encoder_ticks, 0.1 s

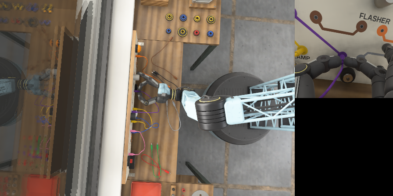R joints -11 97 -14 89 17 -94 97, 838 -42 92, 100 -7 4, -8 -99 13, 4, tips 0 -17 159, 30 94 177, 0 10 161, -30 94 177. Torso joints 808. Base. Camera 793 118 1467, 0 -9 -100, -100 -3 1
1919,3147,1891,3064,2246,977,3156,4,0,-17,159,30,94,177,0,10,161,-30,94,177,808,0,0,2048

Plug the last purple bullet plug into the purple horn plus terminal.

1922,3147,1889,3048,2243,994,3152,0,0,4,145,30,94,177,0,-22,137,-30,94,177,808,0,0,2048
